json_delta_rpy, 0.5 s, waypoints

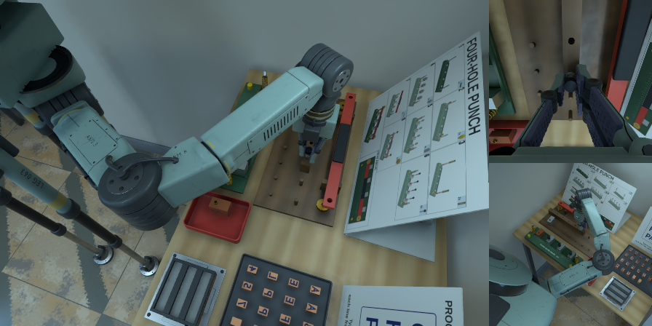R 767 38 81, 0 0 -100, 99 -13 0, 14. Base. Camera 729 -376 687, -15 50 -85, 98 18 -7

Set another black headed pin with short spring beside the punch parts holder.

{"arm": {"position": {"x": 0.7, "y": 0.6, "z": -6.3}, "rotation": {"roll": 0.1, "pitch": 0.0, "yaw": 0.0}, "grip": 0.00}, "base": {"forward": 0.0, "left": -0.2, "turn_left": 0.0}}
